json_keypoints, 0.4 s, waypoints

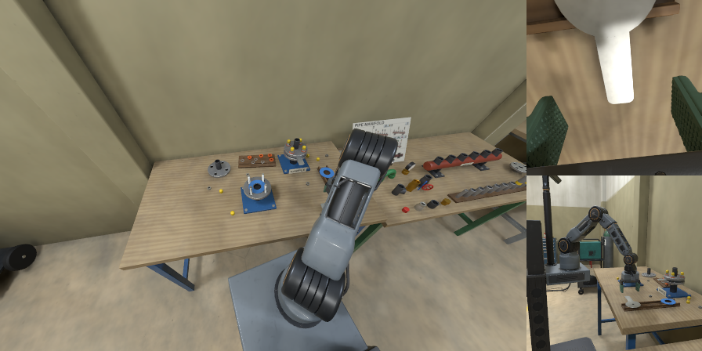R 356 -355 902, 0 1 -100, -99 14 0, 92. Base. Head -21 48. Camera 14 138 1610, 63 -24 -74, -36 -93 0
{"arm": {"points": [356.3, -356.5, 1021.7, 411.3, -362.5, 901.5, 300.8, -347.3, 901.9]}, "base": [0.0, 0.0, 0.000], "head": [-0.365, 0.833]}

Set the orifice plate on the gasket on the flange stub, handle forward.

{"arm": {"points": [349.7, -370.9, 1014.0, 403.7, -381.4, 893.7, 294.4, -359.4, 894.3]}}
